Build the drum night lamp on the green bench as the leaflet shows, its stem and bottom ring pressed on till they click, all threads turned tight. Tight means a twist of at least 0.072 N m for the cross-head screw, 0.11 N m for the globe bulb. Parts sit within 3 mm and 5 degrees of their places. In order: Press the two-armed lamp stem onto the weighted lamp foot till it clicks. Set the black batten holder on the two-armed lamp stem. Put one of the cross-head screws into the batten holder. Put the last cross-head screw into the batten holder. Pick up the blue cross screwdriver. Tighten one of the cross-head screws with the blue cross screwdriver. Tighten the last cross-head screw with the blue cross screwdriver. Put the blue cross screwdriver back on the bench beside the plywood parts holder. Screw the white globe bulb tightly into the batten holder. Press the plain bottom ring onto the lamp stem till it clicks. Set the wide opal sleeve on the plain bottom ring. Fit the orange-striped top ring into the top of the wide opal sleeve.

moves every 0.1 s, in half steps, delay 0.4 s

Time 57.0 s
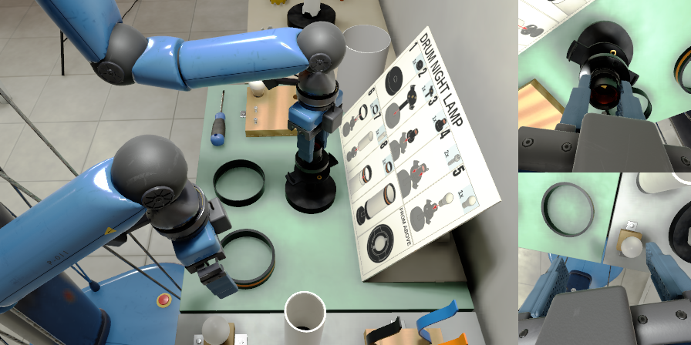C552 R478643319516598507537500407094e397608287 L518657383500600500434500425033e439603391

L500502500
L502506501
L503508499
L500510500
L500510500
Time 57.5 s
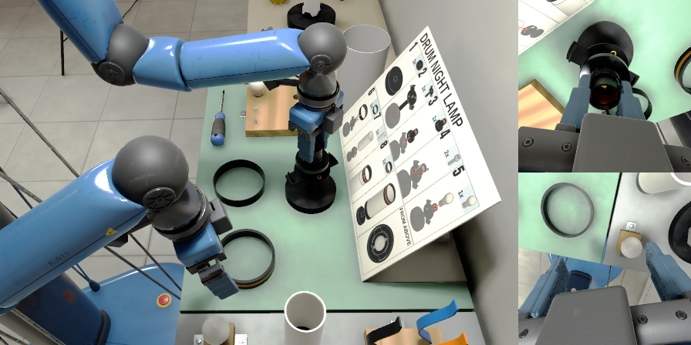C552 R478643319516598507537500407094e397608287 L518657383500600500434500425033e439603391

L500510500
L500510500
L498510499
L498508499
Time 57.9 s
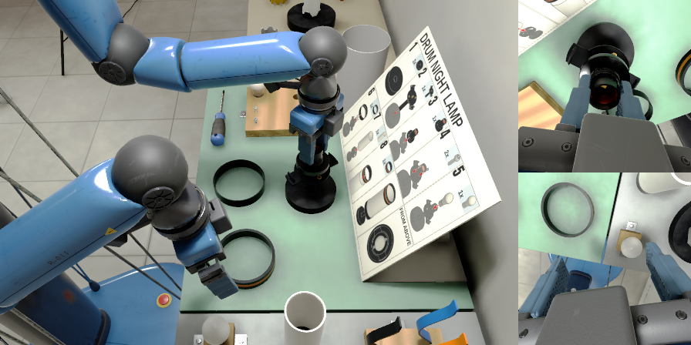C552 R478643319516598507537500407094e397608287 L518659383500600500434500425033e439603391

L500508500
L500508500
L500506500
L500504500
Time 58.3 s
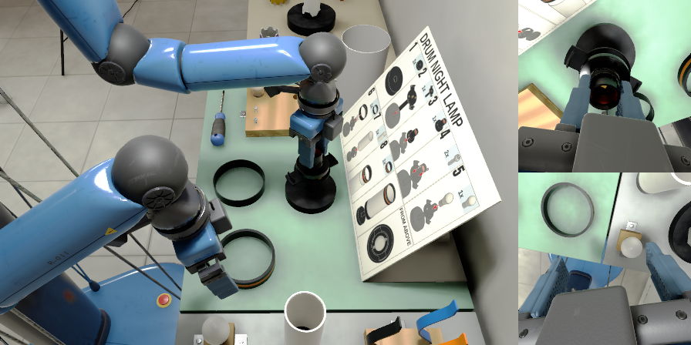C552 R478643319516598507537500407094e397608287 L518661383500600500434500425033e439603391

hold
hold
hold
L500502500500500500522
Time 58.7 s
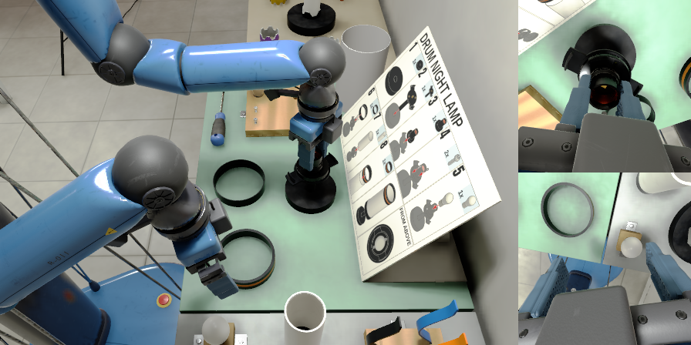C552 R478643319516598507537500407094e397608287 L518663383500600500434500425033e439603391

hold
hold
hold
hold
hold
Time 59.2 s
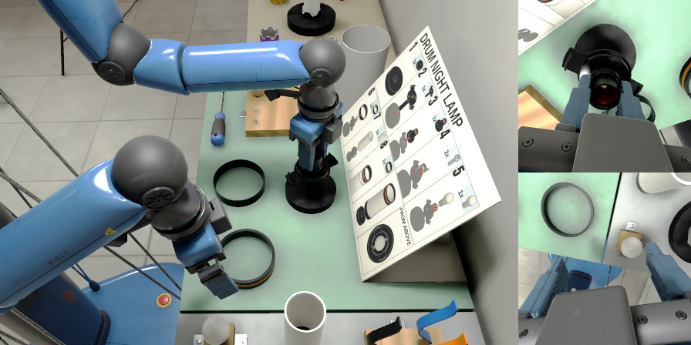C552 R478643319516598507537500407094e397608287 L518663383500600500434500425034e439603391

L498480499
L498446499
L495436509500492500471
L485450524503476499500
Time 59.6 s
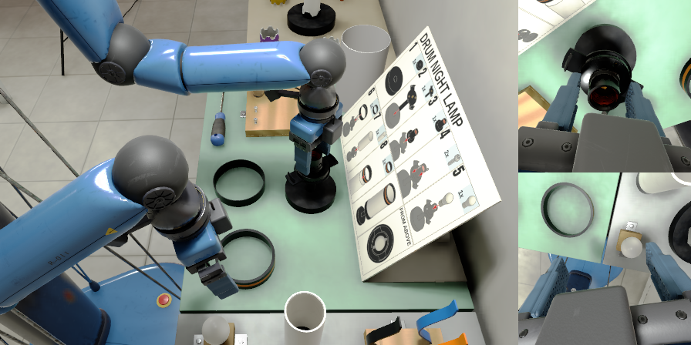C552 R478643319516598507537500407094e397608287 L519663383500600500434500425055e439603391

L475472540503456499500
L469492548503438499500
L465508555503430499500
L462514556503428497500
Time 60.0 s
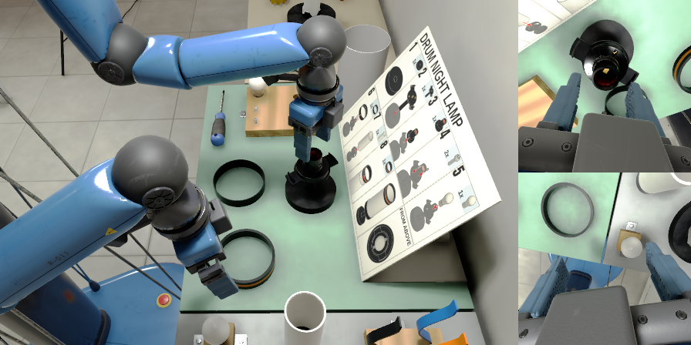C552 R478643319516598507537500407094e397608287 L518653384500600501438501422055e439603391

L462516556503426497500
L462520556503426497500
L464528557504428495500
L461536560504426495500
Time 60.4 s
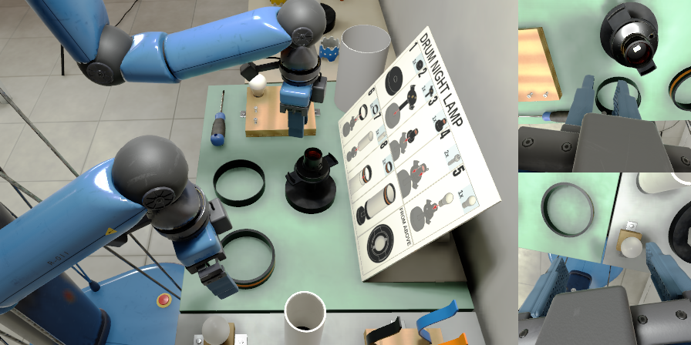C552 R478643319516598507537500407094e397608287 L510652395501600503481503402026e432605393

L460542562502426494500
L461550560502428494500
L461554560502428494500
L461556560503428493500
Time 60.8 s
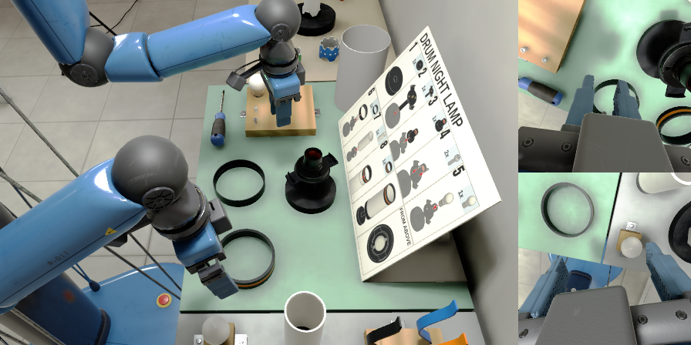C552 R478643319516598507537500407094e397608287 L502657408502600506537505407026e423607395

L463552553503434493500
L471542545502444494500
L481528529501462496500
L491510512
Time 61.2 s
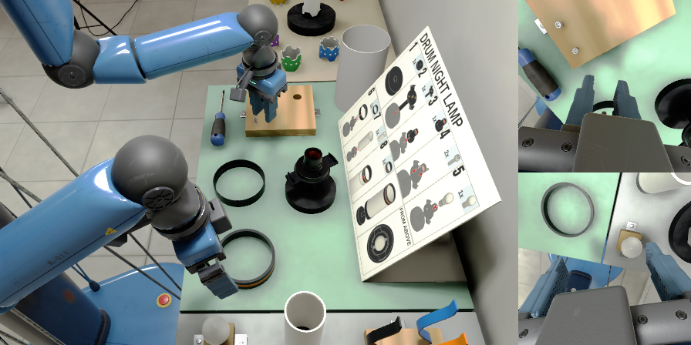C552 R478643319516598507537500407094e397608287 L492670424502600508585502447026e415608395

hold
L500498500502500501500
L500500500
L500500500500500500500
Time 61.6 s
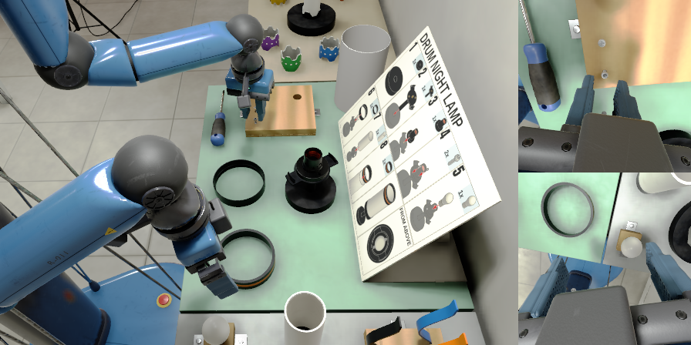C552 R478643319516598507537500407094e397608287 L488677430503600510597500474026e413608395

L500506500
L501518498
L501524498
L500520500
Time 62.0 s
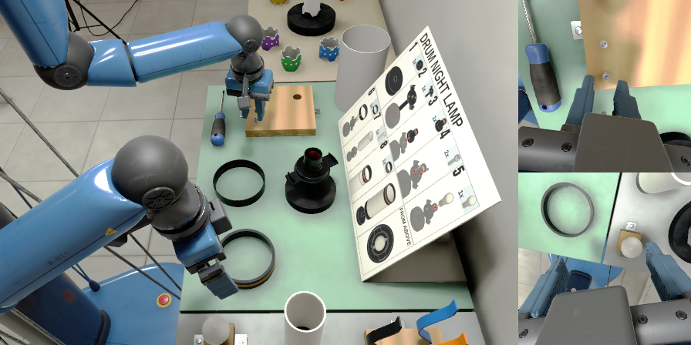C552 R478643319516598507537500407094e397608287 L488677430503599510597500474026e413608395

L500514500500500500474
L500508500
hold
hold
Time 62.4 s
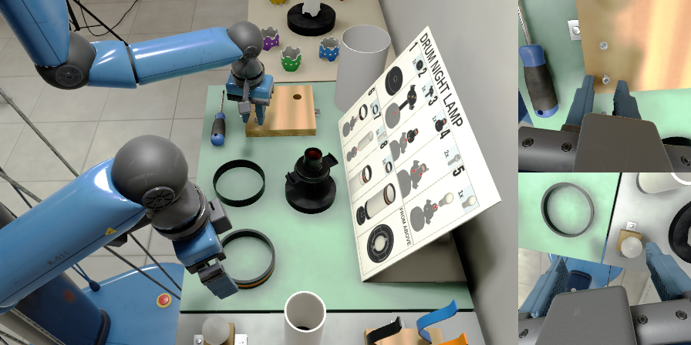C552 R478643319516598507537500407094e397608287 L488681430502599510597500474026e413608395

hold
hold
hold
hold
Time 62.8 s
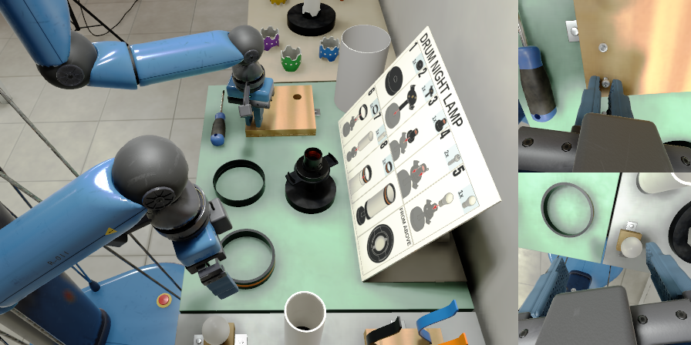C552 R478643319516598507537500407094e397608287 L488682430502599510597500474009e414608395

L500480500
L501460498500502500500
L506454489500510500500
L514456480499522502500
L519464473496544505500
L523476468496566505500
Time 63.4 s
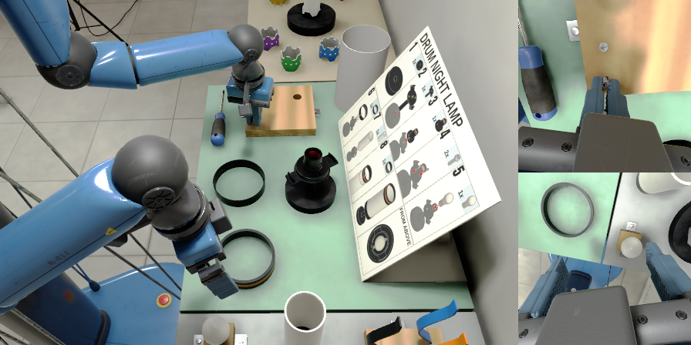C552 R478643319516598507537500407094e397608287 L488681430503599510597500474008e413608395

L524484464496574505500
L525484460496574505500
L528484459495574502500
L528484459496574500500
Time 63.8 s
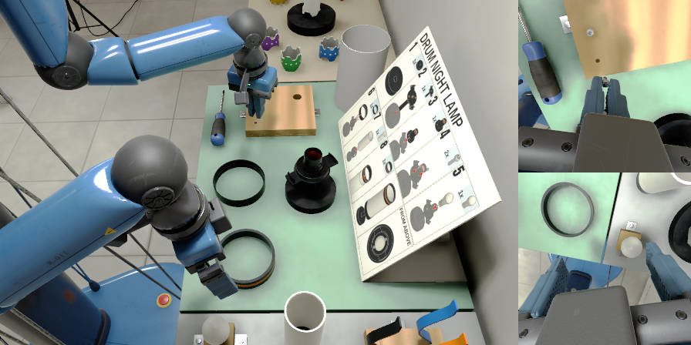C552 R478643319516598507537500407094e397608287 L491671426503600509590501456008e414608395

L527484457496574500500
L529482457497576501500
L528482459498576499500
L529484457496574499500
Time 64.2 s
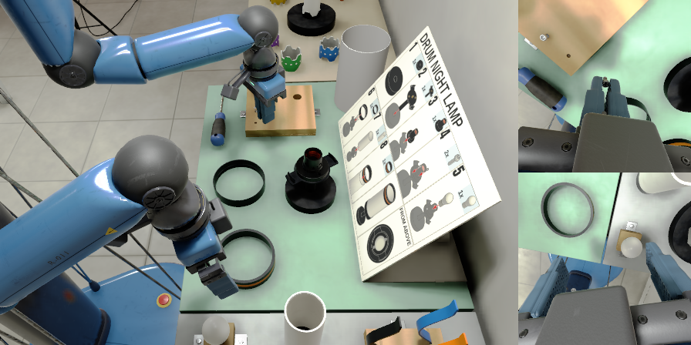C552 R478643319516598507537500407094e397608287 L496668418504600504552502415008e417608395

L529484457497574497500
L528484459497574497500
L526484458497574497500
L528482459498574495500
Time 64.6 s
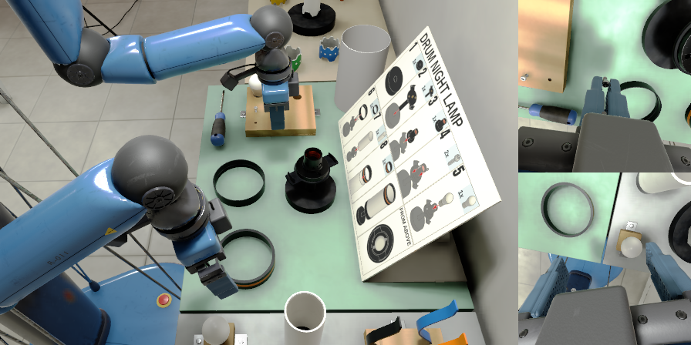C552 R478643319516598507537500407094e397608287 L502664408504600500496500400008e421607396

L525484460498570495500
L523486466498560495500
L513492481497534497500
L505498493499512497500
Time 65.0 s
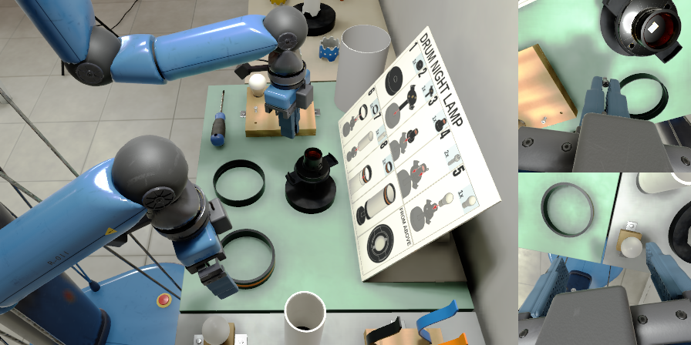C552 R478643319516598507537500407094e397608287 L509660399505600495443498418008e426606395

L498500499
hold
hold
L501502498
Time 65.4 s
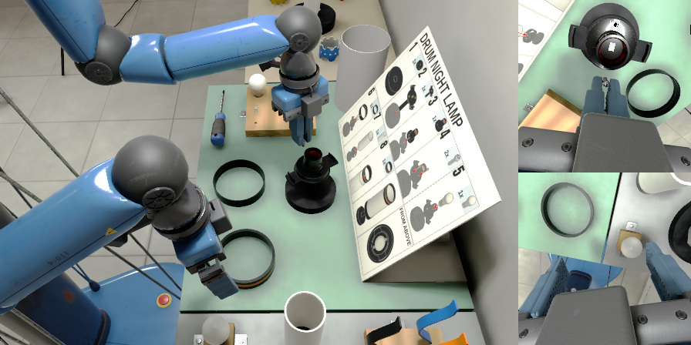C552 R478643319516598507537500407094e397608287 L513658392505599491414500449008e431605394

R500500500 L503506497
L503508497
L501506496
L501506496
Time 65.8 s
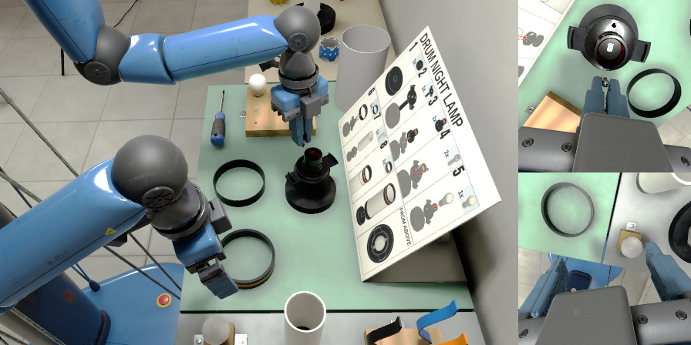C552 R478643319516598507537500407094e397608287 L513658392506599491413500450008e430606394

L501506496
L501506496
L501508496
L501508498
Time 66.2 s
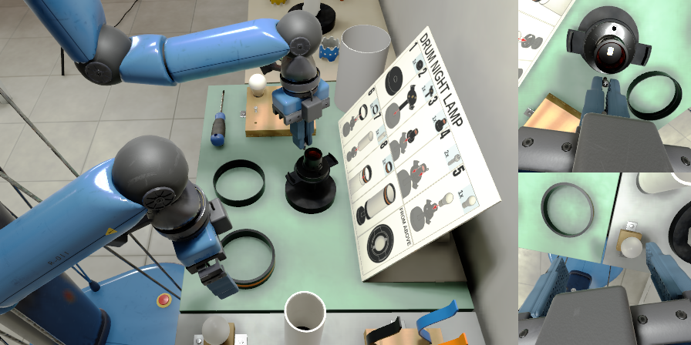C552 R478643319516598507537500407094e397608287 L514659391506599491414500450008e431605394

L500508500
L500510500
L500510500
L500508500
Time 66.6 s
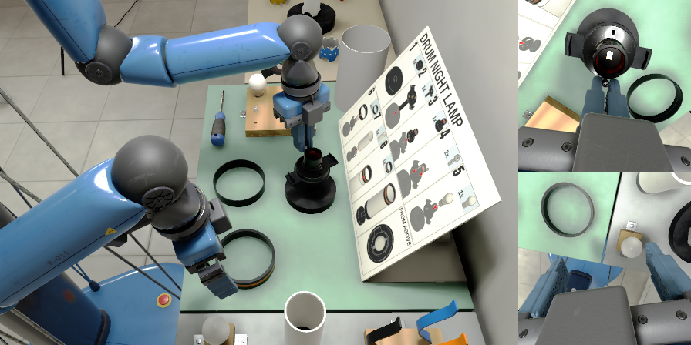C552 R478643319516598507537500407094e397608287 L514661390506599491414500450008e431605394

L500508500
L500508500
L498508499
L498508499
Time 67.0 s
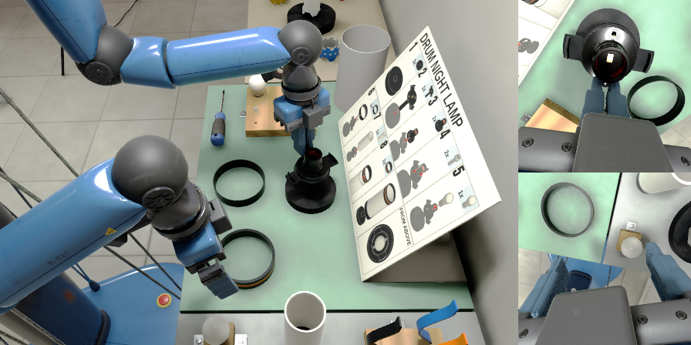C552 R478643319516598507537500407094e397608287 L514663390506599491414500450008e431605394

L500508500
hold
hold
hold
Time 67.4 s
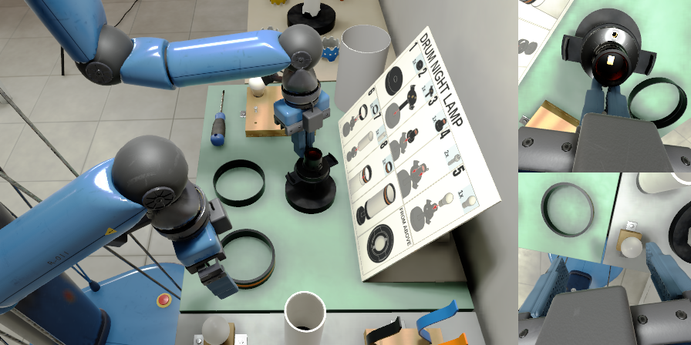C552 R478643319516598507537500407094e397608287 L514665390506599491414500450008e431605394

hold
L500500500500500500514
hold
hold
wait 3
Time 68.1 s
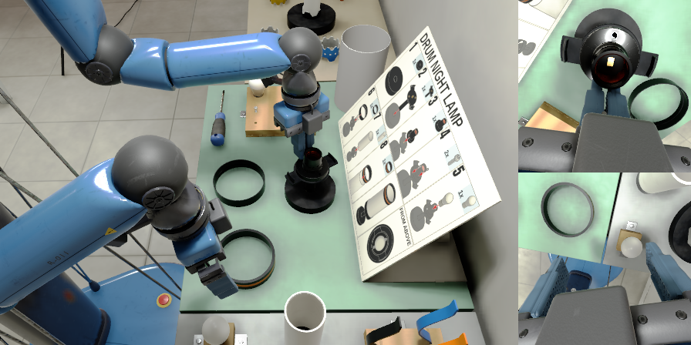C552 R478643319516598507537500407094e397608287 L514666390506599491414500450008e431605394

L497492501
L496460505
L493432512499496502504
L487442523499480504500
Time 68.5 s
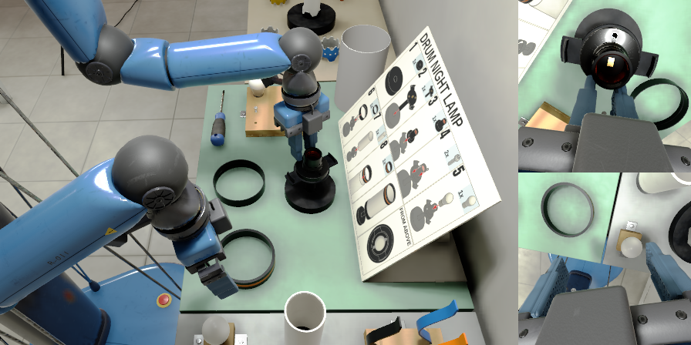C552 R478643319516598507537500407094e397608287 L514666390506599491414500450022e431605394

L484468530500462504500
L484490532502442507500
L484506532501428509500
L483516534501424509500
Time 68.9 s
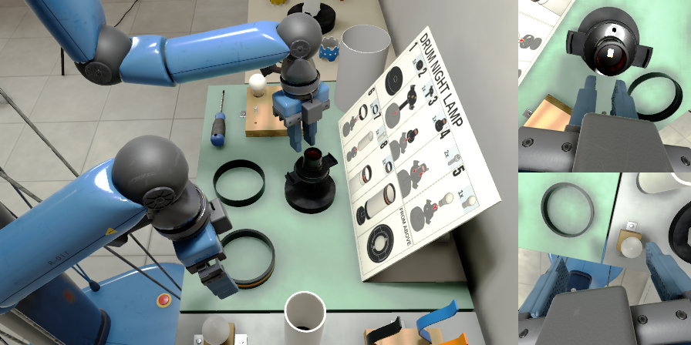C552 R478643319516598507537500407094e397608287 L514658391505599491414500449022e431605394

L482518538501424509500
L482518538502424507500
L480520537502424505500
L480520537502424505500
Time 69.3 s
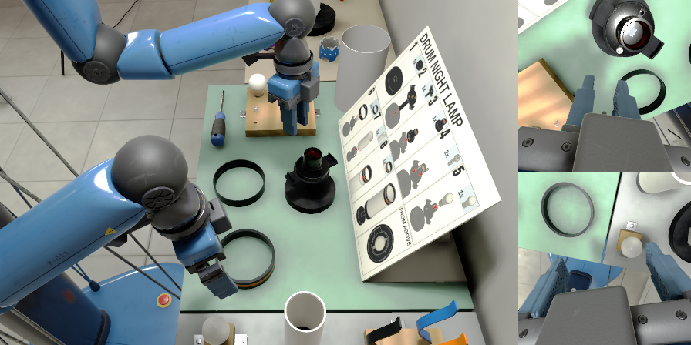C552 R478643319516598507537500407094e397608287 L510655398504600493442497418026e429606395

L482520538504422506500
L482520538504422506500
L482520538503424503500
L482520538505424504500
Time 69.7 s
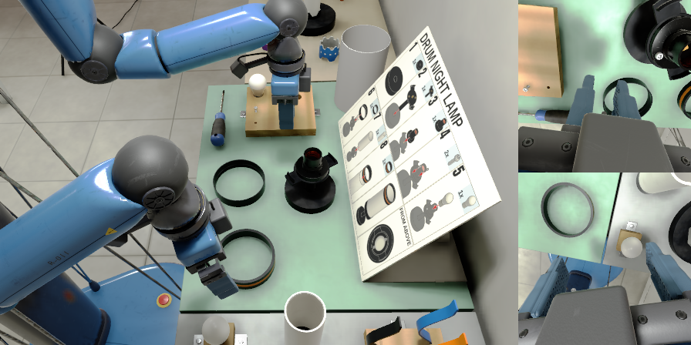C552 R478643319516598507537500407094e397608287 L506659407502600496497496400026e426606396

L480518537505424504500
L482518538506424502500
L482520538506422502500
L482518538506422502500
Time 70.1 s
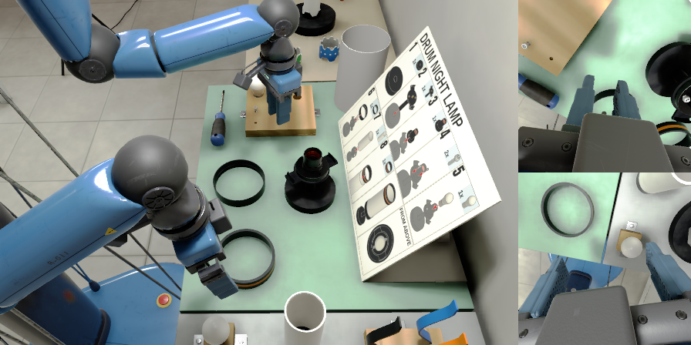C552 R478643319516598507537500407094e397608287 L502664415500600498554499416026e424607397

L482518538508424501500
L482518538508424501500
L482518538506424500500
L482520538509422499500
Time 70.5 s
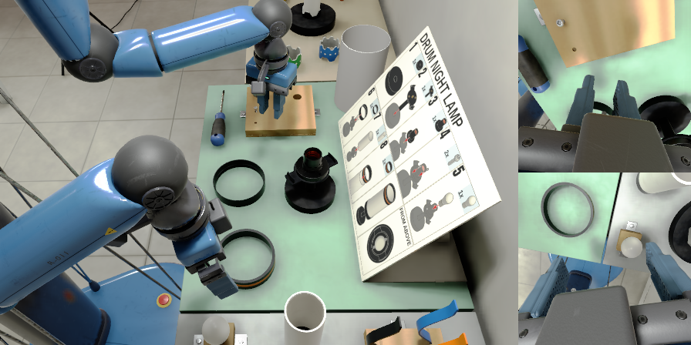C552 R478643319516598507537500407094e397608287 L498668424497600501592503461026e424607398

L482520536509424499500
L483518534509428499500
L484514530507438498500
L489508517505464498500
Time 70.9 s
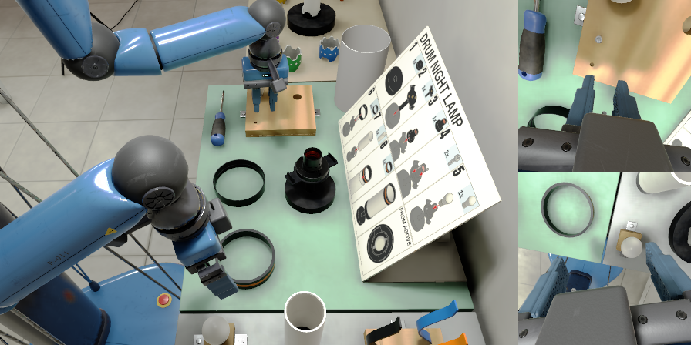C552 R478643319516598507537500407094e397608287 L494672432495600504598505519026e423607399

L498502506503488499500
L500500500
hold
hold
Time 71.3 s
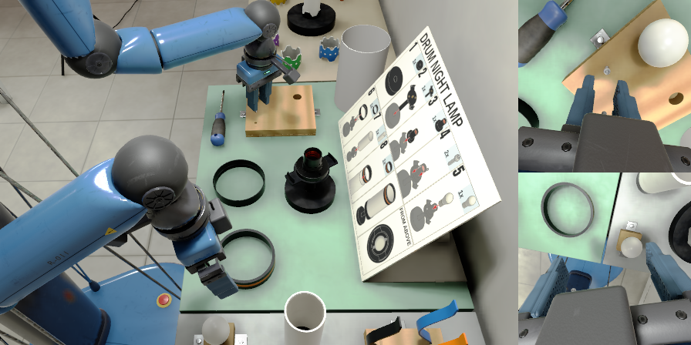C552 R478643319516598507537500407094e397608287 L490677440493600506574501567026e424607400

L500512500
L500524500
L501524498
L501516498500502500474
